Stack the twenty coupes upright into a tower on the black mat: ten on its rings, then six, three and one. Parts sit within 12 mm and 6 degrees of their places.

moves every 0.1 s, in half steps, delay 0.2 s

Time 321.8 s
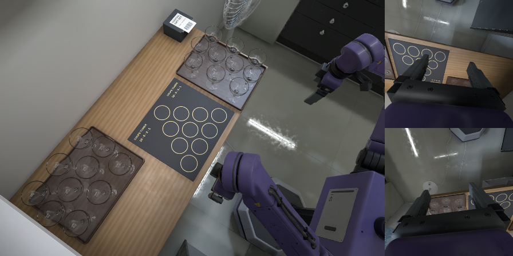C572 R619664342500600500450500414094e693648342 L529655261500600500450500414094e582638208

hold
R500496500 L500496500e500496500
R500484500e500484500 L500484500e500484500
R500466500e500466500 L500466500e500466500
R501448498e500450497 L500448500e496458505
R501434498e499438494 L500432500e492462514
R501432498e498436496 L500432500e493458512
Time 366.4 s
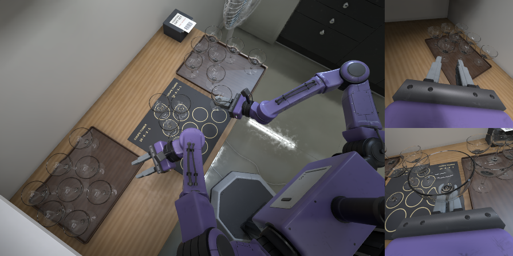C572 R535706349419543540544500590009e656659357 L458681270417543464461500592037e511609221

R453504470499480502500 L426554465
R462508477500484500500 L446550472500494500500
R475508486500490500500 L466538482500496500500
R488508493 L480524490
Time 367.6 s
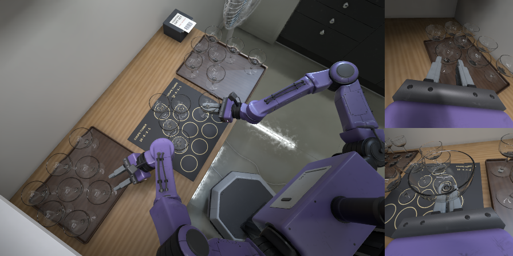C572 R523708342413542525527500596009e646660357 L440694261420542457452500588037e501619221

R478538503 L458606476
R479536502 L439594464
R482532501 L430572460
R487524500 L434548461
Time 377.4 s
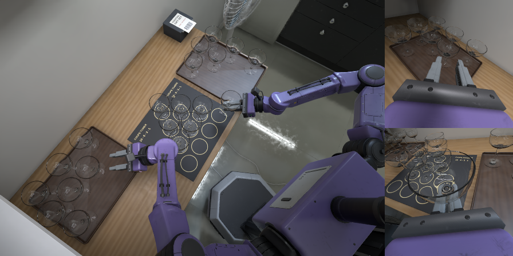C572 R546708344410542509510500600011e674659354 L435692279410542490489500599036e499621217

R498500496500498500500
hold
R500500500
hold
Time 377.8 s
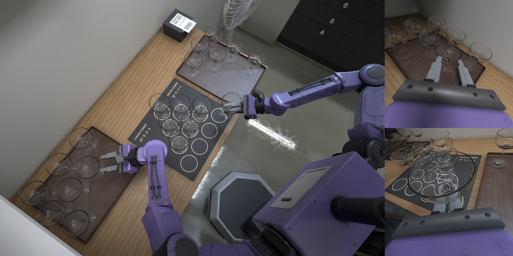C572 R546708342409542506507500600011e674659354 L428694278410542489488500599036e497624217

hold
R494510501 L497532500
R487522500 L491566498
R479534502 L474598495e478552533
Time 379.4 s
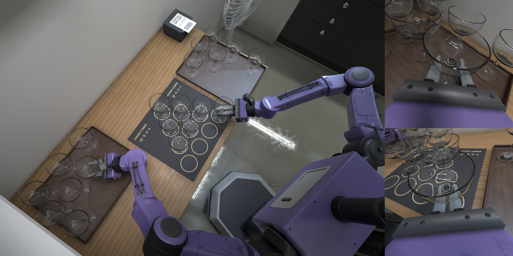C572 R540718342409542506507500600011e667666356 L408718275410542489488500599036e490643224

hold
hold
hold
R500500500
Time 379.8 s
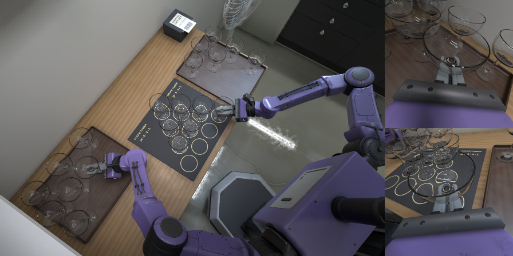C572 R540718342409542506507500600011e667666356 L408718275410542489488500599010e490643224

L500498500
R508496499 L503490500
R518492499 L507478500
R536488499 L522462501
R552482497 L538446503
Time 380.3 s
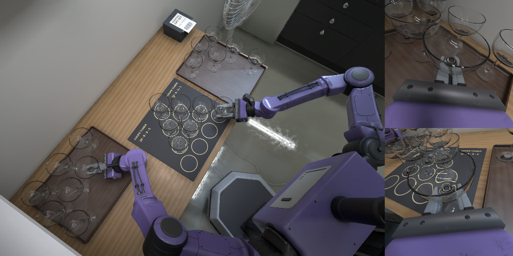C572 R540718342409542506507500600036e667666355 L408718275410542489488500599010e490643224

R573474500498502499500 L564436505
R585470506500506497500 L585428506500498500500
R589472532499514494500 L604428508500496500500
R582478557499522492500 L614430508
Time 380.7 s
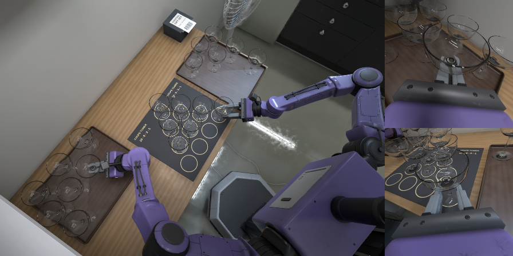C572 R547715342410542506507500600036e675664354 L413711276410542490489500599010e491637221

R572482577497530490500 L620434507498494499500
R562484587497534490500 L621438508498494499500
R556484589499536492500 L624444508500492500500e548436513
R551482586498538493500 L627448508
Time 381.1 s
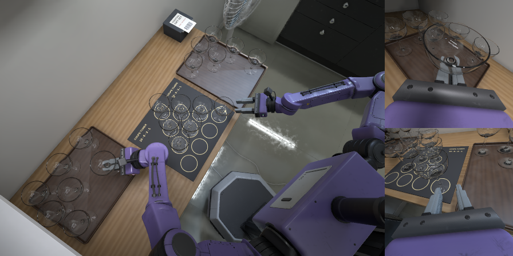C572 R562711349412546515517500598036e689660347 L431699277410542489487499599010e496625218

R549482582498538496500 L630452507500492500500
R548480576500540497500 L630456507
R548478573501540498500 L631464506498492499500
R546476572502540501500 L632470507497492500500
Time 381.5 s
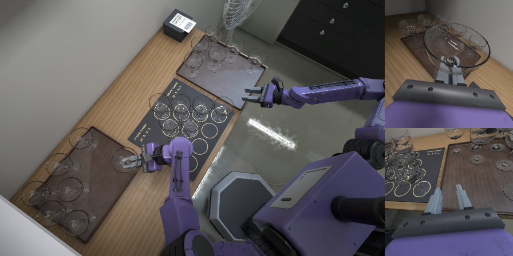C572 R570708363419549532537500593036e696660343 L452690278410542486484499599010e504615220

R547474570502538501500 L635480506499492502500
R550472570502538504500 L637490508500492500500
R553468570504538505500 L637504508
R554466568506538505500 L634518508498494499500
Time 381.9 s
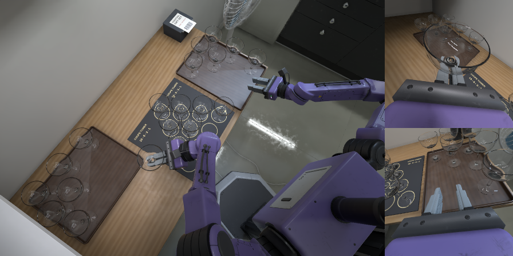C572 R578705375429549550557500582036e700661340 L474685279411542482480500598010e512609225

R556462565506536505500 L627540508498494499500
R556462559506534505500 L617562508498494499500
R551462548506526505500 L594580505
R544468535505520504500 L570590503500496500500
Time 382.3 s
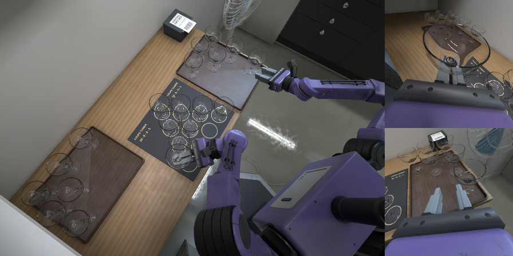C572 R587699386440546565573500568036e703662337 L496687280412542479477500597010e519607235

R529482522503512502500 L543586500e507554570
R514494511502508501500 L521574498501498498500e500548553
L507552498e497534530
L501532498
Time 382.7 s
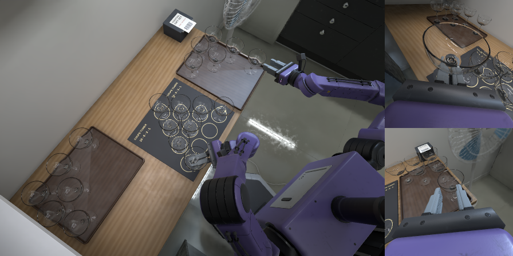C572 R595694393447543574581500558036e706664334 L509700281412541477474500597010e522615249

L498516499
hold
hold
hold
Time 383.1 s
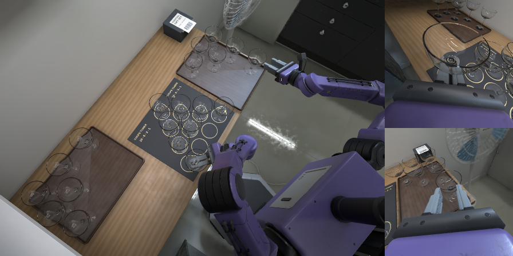C572 R596694394449542575582500557036e706664334 L510707280412542477474500597010e522620253

R499534502 L493512502
R495568506 L486524505
R484598521 L481534506
R471606538 L478536509
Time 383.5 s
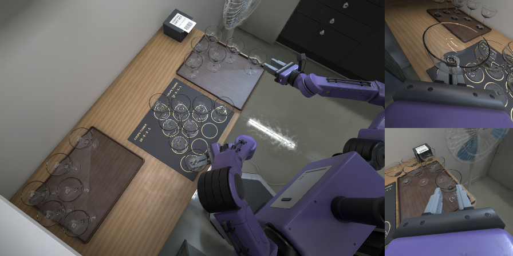C572 R596696394449542575582500557036e706664335 L509709281412542477474500597010e522620253

R461594556 L480536507
R455574564 L482532507500500500500
R457548560 L486526505
R462528551e441496536 L490516503
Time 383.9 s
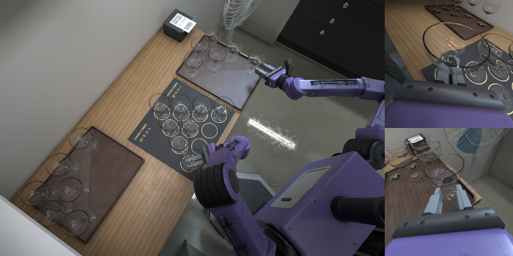C572 R591713401449542575582500557036e698662341 L506715282412542477474500597010e520625256

R472514537 L494510501
R482506524
hold
R496500505
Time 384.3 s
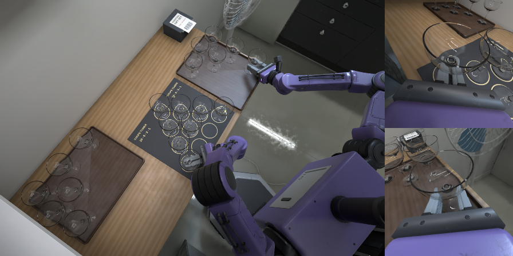C572 R585718409449542575582500557036e688660348 L504718282412542477474500597010e519627257

hold
R500500500500500500464 L500500500500500500526
hold
hold
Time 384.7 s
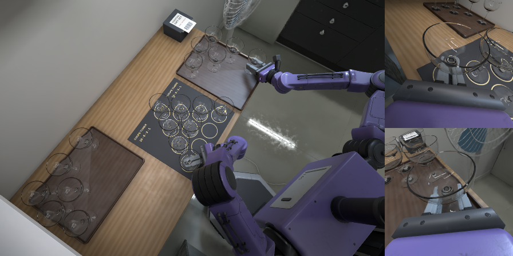C572 R585718410449542575582500557035e686660349 L504718282412542477474500597012e519628257

hold
R500498500
R500490500 L509498502
R500478497 L519494504
R496458489 L540486510
R491442478500498500500 L556478515
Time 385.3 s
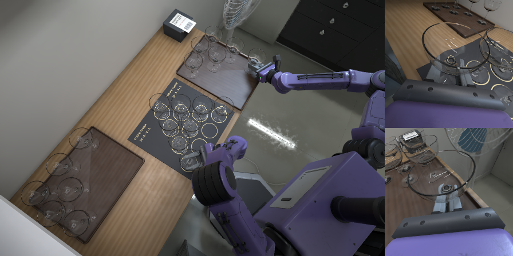C572 R584718410449543574582500557010e687660349 L504718283412542477474500597036e519628257

R480426457500488500500 L573462522
R468418439500480500500 L582444527500502500500
R454418421502470501500 L577422530
R447422408502466501500 L559404532499504502500
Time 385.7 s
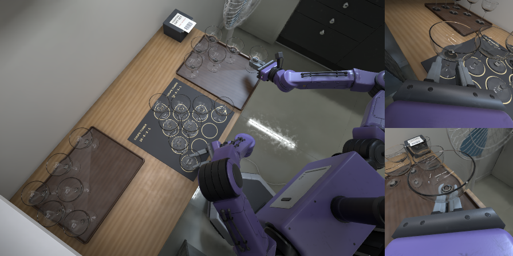C572 R583710407447543574581500558010e689658347 L512714285412542477474500597036e524626259

R442428401500462500500 L516394529
R438434396500462500500 L472396527
R434440391500460500500 L427414520
R434446388500462500500 L398436513499496502500
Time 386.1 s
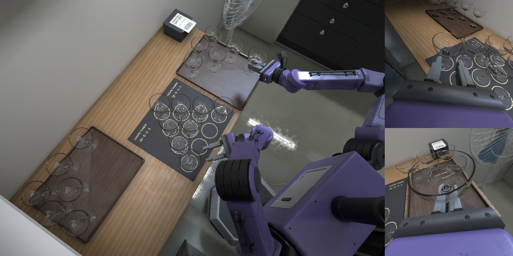C572 R575697393435542563570500572010e692656346 L523700290412542478476500597036e532618257

R434452388500462500500 L380458507500494503500
R432458387500464500500 L372474504500492503500
R434466385500466500500 L370486500500490503500e460502470
R433472382500466500500 L367494498499490502500e458508476
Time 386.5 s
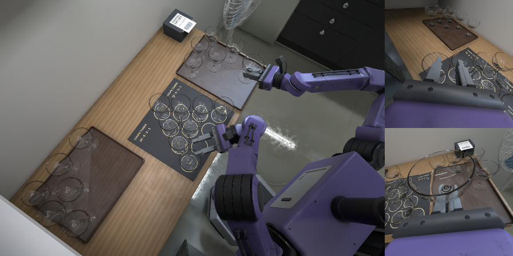C572 R564687375423542548553500585010e689652346 L509688293412541477475500597036e528611248

R434478381500468500500e444472518 L365502496e457514478
R434484381500468500500 L367506498500496500500
R434492381500470500500 L366510499502500501500
R434500381500470500500 L366510499502504501500
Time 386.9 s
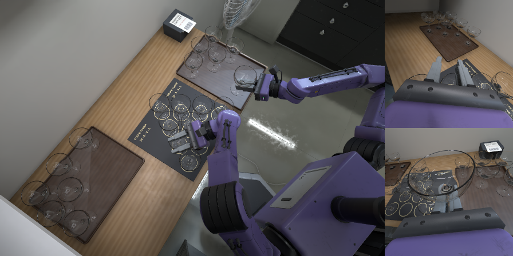C572 R553682356415542532535500594010e682646349 L487686293413541472469500595036e521612244

R434510381499472502500 L366514502500510500500
R436522382499472502500 L365514504500516500500
R438532383499472502500 L365518506500524500500
R441544388500472500500 L366518509501532498500
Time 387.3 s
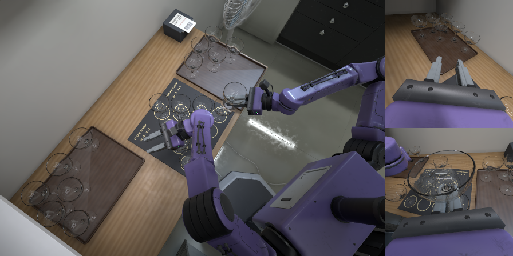C572 R542682336411543517519500598010e669642352 L465687294413541472470500595036e513617240

R444558395500472500500 L367520510501538498500
R448568403500472500500 L369518514501542498500
R455578416499474502500 L377518518500542500500
R463580432499478502500 L389514522502540501500
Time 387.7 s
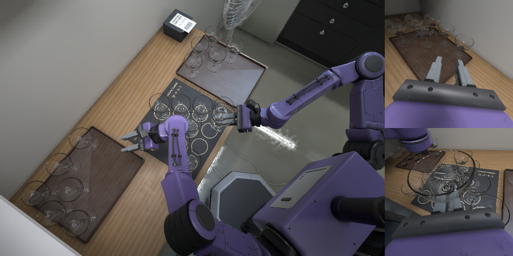C572 R531689318410543503503500600010e652644354 L442690295410542486485500599036e503622233

R472574451499484502500 L410512523502534501500
R480562467502488501500 L430510523502528501500
R486544482502492501500 L457510518500518500500
R492528491 L473508512500512500500
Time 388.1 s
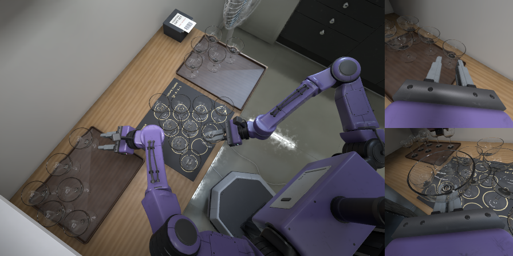C572 R524701305410543491490500599010e640653355 L423692299409542506506500600036e496629225

R497514498
hold
hold
hold
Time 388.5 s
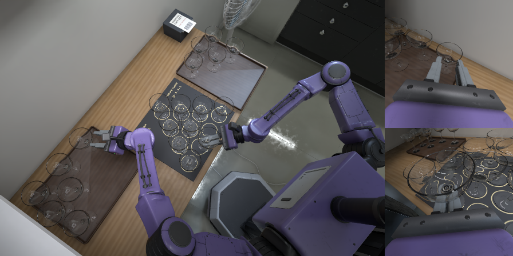C572 R522708303410542488486500599010e637658355 L417694301410542513515500599036e494633224

R494510501 L500534500
R487522500 L494568501
R481534498 L475600504
R477538498 L451608508
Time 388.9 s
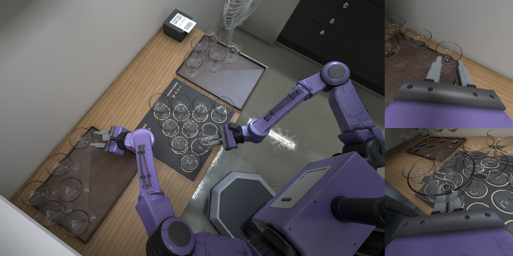C572 R521708303410542488486500599010e637659355 L417696301410542514515500599036e494633224

R478538496 L432596511
R481532498 L423572512
R486524499 L427546510
R491516498 L438528509
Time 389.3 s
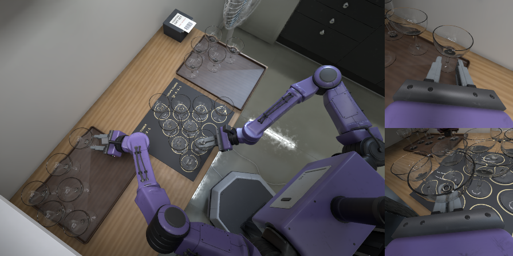C572 R518715302410542488486500599010e633664354 L409713303410542513515500599036e491645230

L455516506
R498504499 L469506504
hold
hold
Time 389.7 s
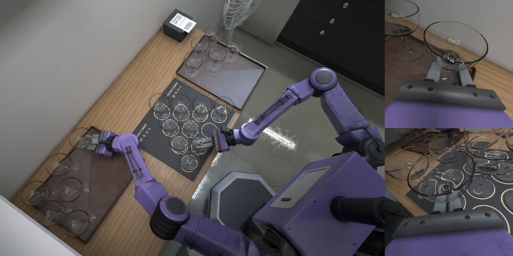C572 R516717302410542488486500599010e631667353 L399718304410542513515500599036e492656236

hold
R500500500500498500526 L500500500500500500464
hold
L500500500
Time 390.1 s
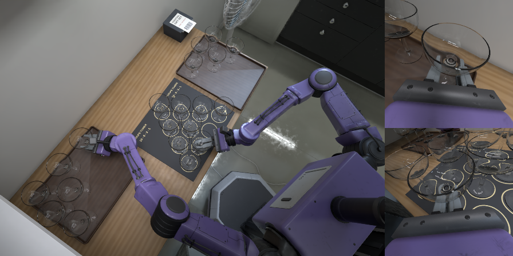C572 R516718302410542488486500599010e631667353 L397718304410542514515500599034e492657237

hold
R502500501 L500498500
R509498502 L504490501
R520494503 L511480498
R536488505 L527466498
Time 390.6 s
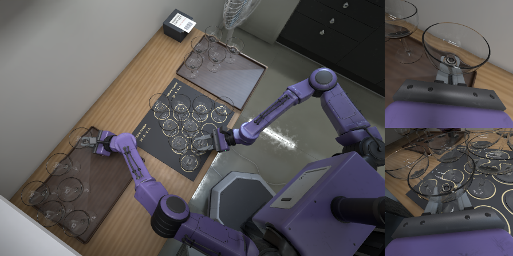C572 R516718302410542487485500599036e631667353 L397718304410542514515500599010e492657237

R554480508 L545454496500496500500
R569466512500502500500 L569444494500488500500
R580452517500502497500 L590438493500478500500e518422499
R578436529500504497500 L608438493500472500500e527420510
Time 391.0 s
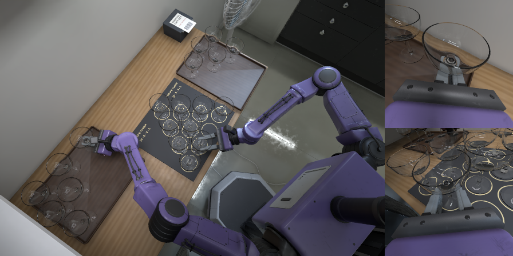C572 R521716303410542487486500599036e636666355 L401714304410542514515500599010e491652234

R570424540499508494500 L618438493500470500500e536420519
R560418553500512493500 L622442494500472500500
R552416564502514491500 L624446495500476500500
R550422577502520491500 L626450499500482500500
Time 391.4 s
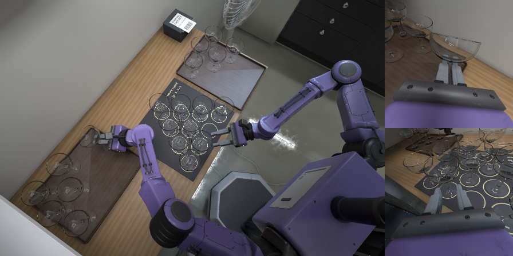C572 R533707307411543489488500599036e650657357 L417704303409542502502500600010e495639235

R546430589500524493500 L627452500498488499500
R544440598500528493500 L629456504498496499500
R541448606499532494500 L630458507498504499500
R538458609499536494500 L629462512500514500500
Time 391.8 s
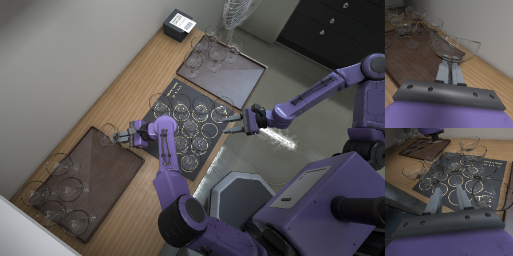C572 R542694319412547499498500600036e664644354 L438696303410542493491499600010e501628237

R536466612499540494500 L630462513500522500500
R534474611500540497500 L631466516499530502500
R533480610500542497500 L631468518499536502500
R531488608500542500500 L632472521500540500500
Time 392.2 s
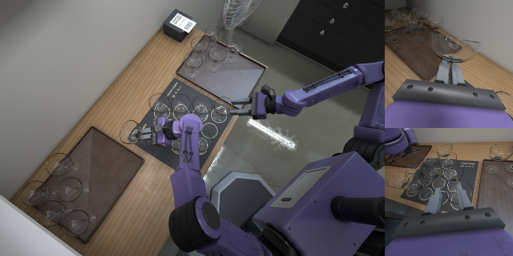C572 R549687337415550515517500599036e675639350 L459689304409542498497499600010e507619235

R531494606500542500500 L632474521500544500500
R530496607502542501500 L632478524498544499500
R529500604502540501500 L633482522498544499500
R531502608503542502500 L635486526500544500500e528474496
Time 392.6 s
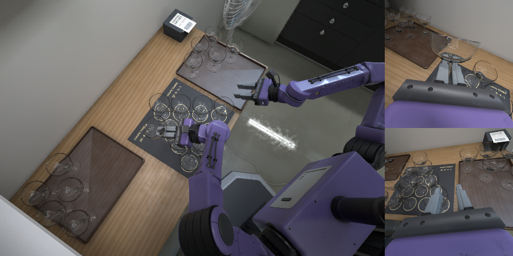C572 R554684355421551534540500592036e679640348 L481684307411542518519500598010e512612231

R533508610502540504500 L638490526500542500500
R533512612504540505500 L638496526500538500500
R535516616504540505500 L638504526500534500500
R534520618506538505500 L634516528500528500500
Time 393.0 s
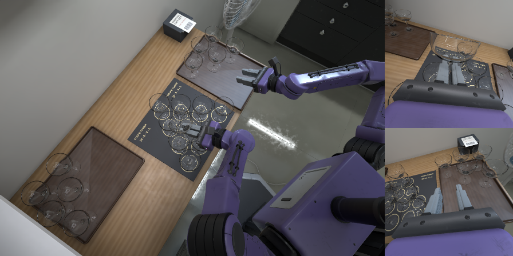C572 R559684372430549552560500580036e680641348 L503681311418542539543500590010e517607230

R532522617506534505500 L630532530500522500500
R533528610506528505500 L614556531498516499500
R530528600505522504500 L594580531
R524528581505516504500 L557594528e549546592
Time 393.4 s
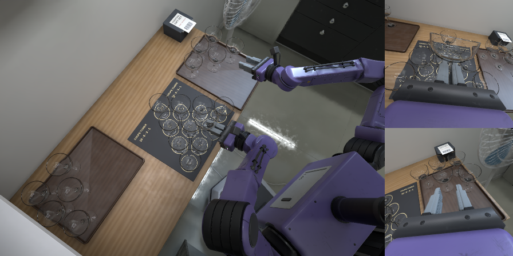C572 R565687392442546567575500566036e679643349 L525683315425542552557500582010e524606238

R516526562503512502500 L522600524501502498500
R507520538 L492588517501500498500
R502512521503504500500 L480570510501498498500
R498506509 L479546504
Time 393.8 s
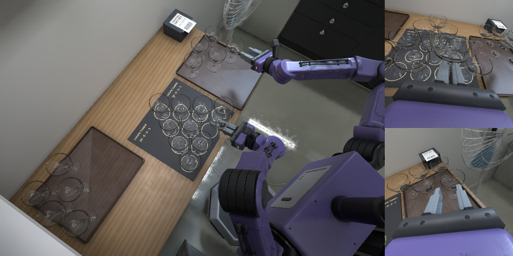C572 R570692407448543574582500557036e677646351 L537697320427542554560500580010e532613253

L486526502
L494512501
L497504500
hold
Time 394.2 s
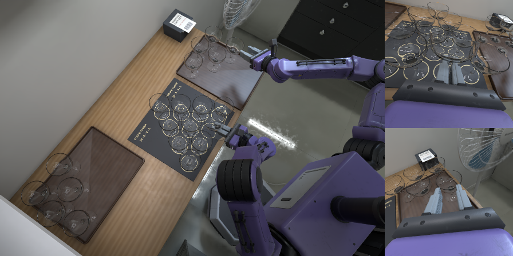C572 R570694409450542575583500556036e676646351 L534707321427542554559500580010e532619259

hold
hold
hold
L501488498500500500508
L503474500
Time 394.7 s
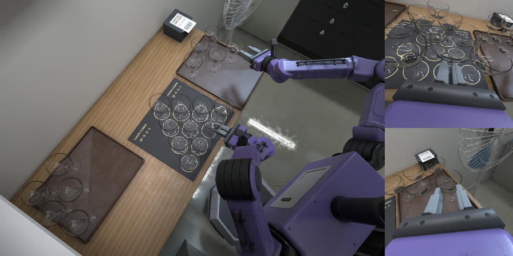C572 R570694409450542575583500556036e676646351 L533708321427542554559500580010e532619259

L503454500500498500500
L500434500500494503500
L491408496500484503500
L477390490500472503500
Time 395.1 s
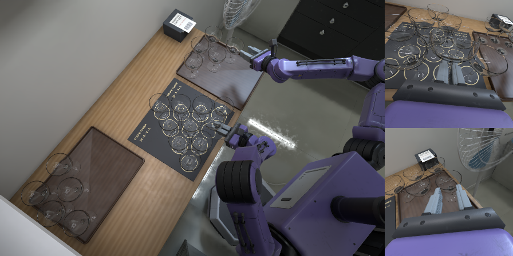C572 R570694410450542575583500556036e676646351 L534704321427543554559500581010e531617257

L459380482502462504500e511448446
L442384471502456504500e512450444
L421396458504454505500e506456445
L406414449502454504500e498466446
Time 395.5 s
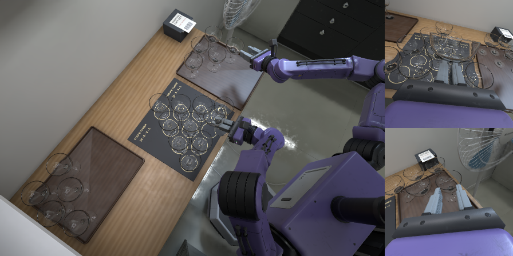C572 R570694410450542575583500556036e676646351 L531688320420541544548500588011e531610249

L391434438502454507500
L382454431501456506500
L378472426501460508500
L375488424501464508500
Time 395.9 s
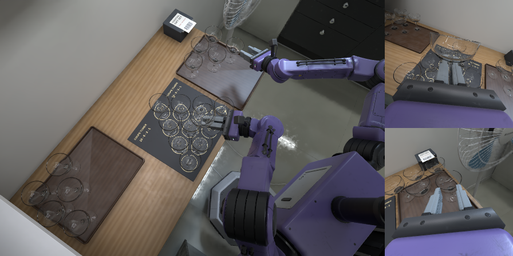C572 R570694409450542575583500556036e676646351 L516673313411539523524500597011e531604240

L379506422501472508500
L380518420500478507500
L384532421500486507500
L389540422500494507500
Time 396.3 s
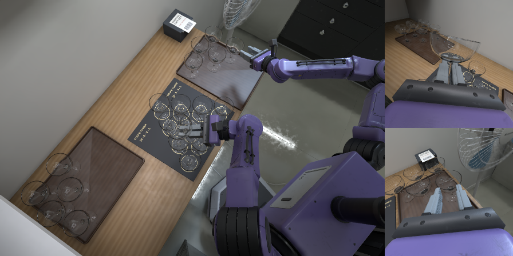C572 R570694410450542575583500556036e676646351 L496669301406535504504499600011e526603233

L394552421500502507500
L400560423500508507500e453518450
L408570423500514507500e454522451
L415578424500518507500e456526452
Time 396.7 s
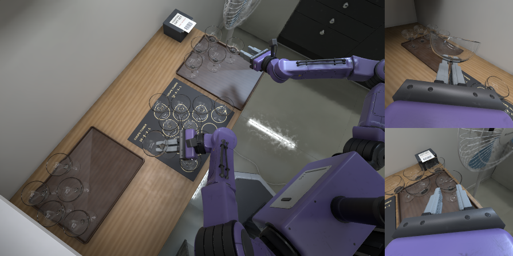C572 R570694410450542575583500556036e676646351 L477675288405532498498499600011e518605225

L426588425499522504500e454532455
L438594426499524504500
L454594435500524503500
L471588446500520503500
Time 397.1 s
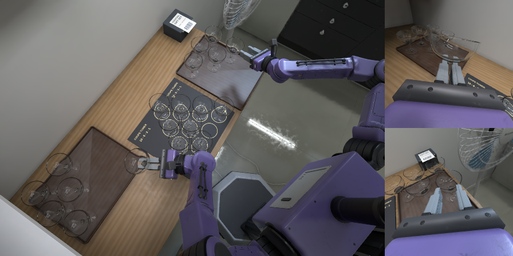C572 R570694409450542575583500556036e676646351 L462687276404528507507500600011e510609217

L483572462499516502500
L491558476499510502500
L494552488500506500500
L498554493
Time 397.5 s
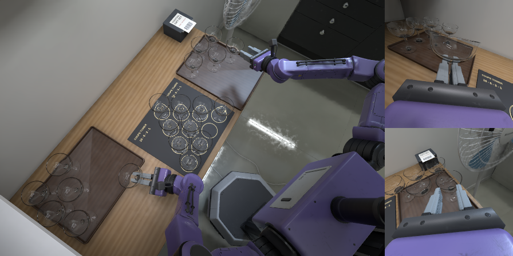C572 R570694409450542575583500556036e676646351 L455702266405526518519500598011e503615214

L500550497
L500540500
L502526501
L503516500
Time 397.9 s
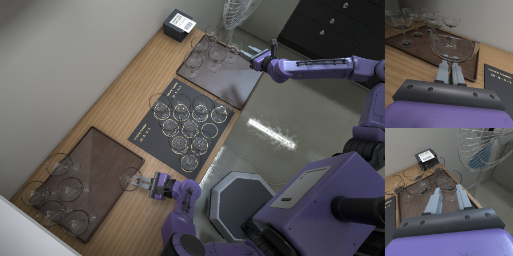C572 R570694409450542575583500556036e676646351 L454711265406526521521500598011e500620218

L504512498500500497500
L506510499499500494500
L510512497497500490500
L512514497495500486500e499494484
